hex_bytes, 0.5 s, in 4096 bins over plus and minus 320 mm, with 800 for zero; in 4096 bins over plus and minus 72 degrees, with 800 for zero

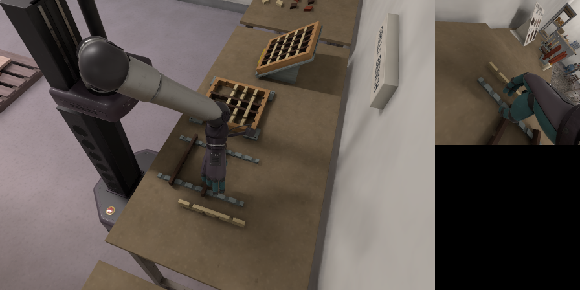R 7 830 460, 0 100 -1, -8 -1 -100, 32, tips 15 23 125, 24 70 126, 6 70 126, -10 40 66, -22 39 60. Base. Camera 1697, 0 80 60, 100 0 0

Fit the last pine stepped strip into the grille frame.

7B698C8538137FB941A9F800800800800800800800800800800800800800800800800800800
